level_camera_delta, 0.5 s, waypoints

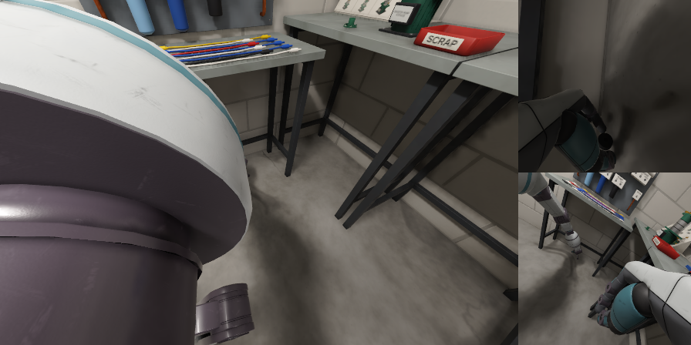R 450 194 39, 0 100 1, -32 -1 95, 0, tips 22 50 153, 33 64 155, 8 63 154. L -253 922 843, -71 71 2, -3 0 -100, 22, tips 22 -29 153, 23 -88 154, 8 -54 93. Base. Head 80 49. Camera 943, 0 75 66, 100 0 0

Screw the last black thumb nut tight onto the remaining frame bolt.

R500500500t500502499i499499499m500499499 L500500500500500500490t499492500i500506500m500500500
